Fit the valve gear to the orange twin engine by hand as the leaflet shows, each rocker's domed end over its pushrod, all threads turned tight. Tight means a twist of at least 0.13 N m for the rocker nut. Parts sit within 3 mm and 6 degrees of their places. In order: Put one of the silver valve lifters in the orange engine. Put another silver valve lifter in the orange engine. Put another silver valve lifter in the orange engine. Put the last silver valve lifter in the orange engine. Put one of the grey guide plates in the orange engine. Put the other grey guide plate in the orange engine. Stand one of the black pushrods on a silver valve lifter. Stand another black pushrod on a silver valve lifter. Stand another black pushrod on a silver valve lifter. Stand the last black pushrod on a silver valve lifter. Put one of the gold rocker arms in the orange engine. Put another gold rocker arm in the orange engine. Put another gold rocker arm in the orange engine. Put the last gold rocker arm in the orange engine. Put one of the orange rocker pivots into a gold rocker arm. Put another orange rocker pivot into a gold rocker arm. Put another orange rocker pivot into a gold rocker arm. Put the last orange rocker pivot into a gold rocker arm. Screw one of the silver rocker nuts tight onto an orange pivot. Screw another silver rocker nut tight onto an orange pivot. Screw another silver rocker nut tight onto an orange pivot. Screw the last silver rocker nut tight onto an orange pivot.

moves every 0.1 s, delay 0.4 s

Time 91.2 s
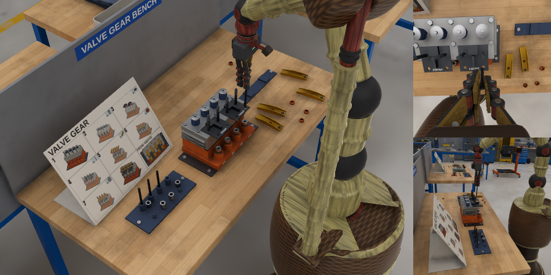C547 R523798596500600499557501582006e571674521

R501500500
R501502499499501499500
R501503499
R500504499499500499500
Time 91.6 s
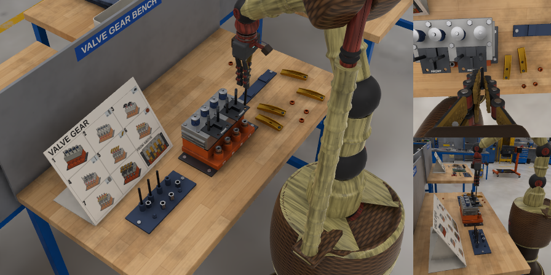C547 R523798598500600499557500582006e571674521

R500504499499500499500
R501504499
R501503499
R501503499
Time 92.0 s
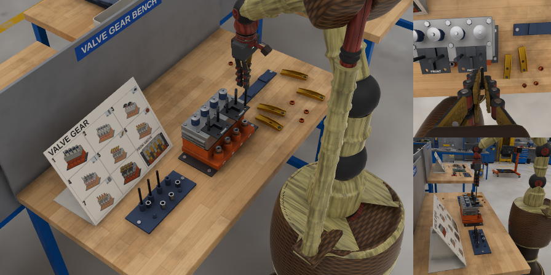C547 R523799598501600498558500581006e570675522

R501503499
R501503500
R501502500
hold
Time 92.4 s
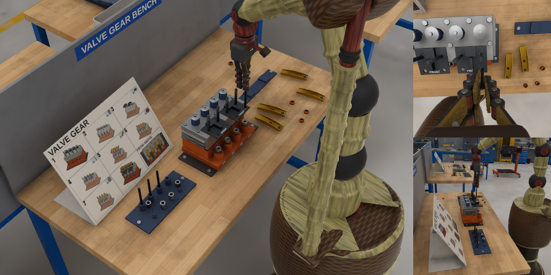C547 R523801598502600497558501581006e569675524

hold
hold
R501504499
R501510499
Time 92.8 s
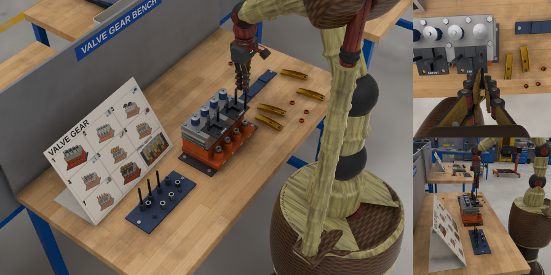C547 R523803598502600497558501581006e569676525

R501516499
R501518500
R501520499
R501520499
R501517499
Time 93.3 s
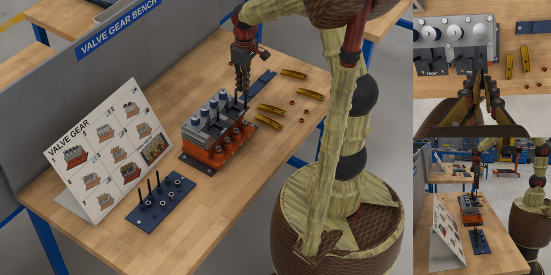C547 R523805597502600497558501581006e568676526

R501514499
R501509500
R500506500
hold
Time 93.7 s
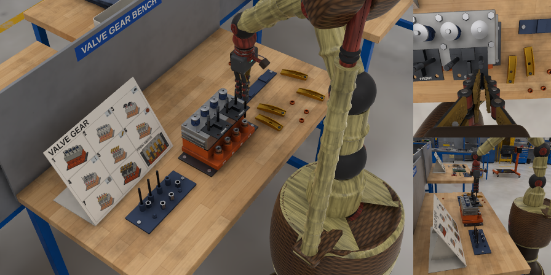C547 R523812597503600497558501581006e566679529

hold
R501500499
hold
hold
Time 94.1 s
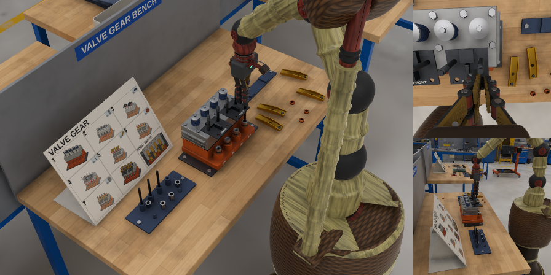C547 R523818597502600497558501581006e565680532

R501499500
hold
hold
hold
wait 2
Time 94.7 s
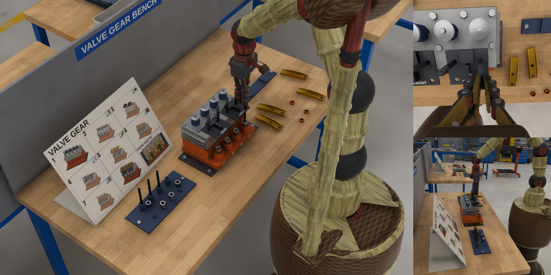C547 R523818598502600497558501581006e564680532

hold
hold
R501498499500500500513
hold
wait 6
